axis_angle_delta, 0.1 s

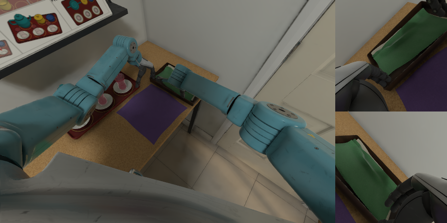R 564 53 68, 0 0 -100, 96 -28 0, 26, tips 15 26 124, 21 67 125, 4 67 125. L 590 263 65, -23 10 -97, -90 36 25, 96, tips 15 12 123, 21 -106 124, 4 -106 126. Base. Head 15 58. Camera 113 19 608, 51 14 -85, 26 -97 0

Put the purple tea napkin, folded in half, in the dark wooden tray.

right position: 0.1 -0.1 -0.1; rotation: 0.35 0.93 -0.02 0.1; gripper: 2.6; thumb: 0.0 0.0 0.0; index: 0.0 0.0 0.0; middle: 0.0 0.1 0.0
left position: 0.2 -0.1 -0.1; rotation: 0.38 0.93 0.01 0.1; thumb: 0.0 0.0 0.0; index: 0.0 0.0 0.0; middle: 0.0 0.0 0.0
base: -1.7 0.8 0.0
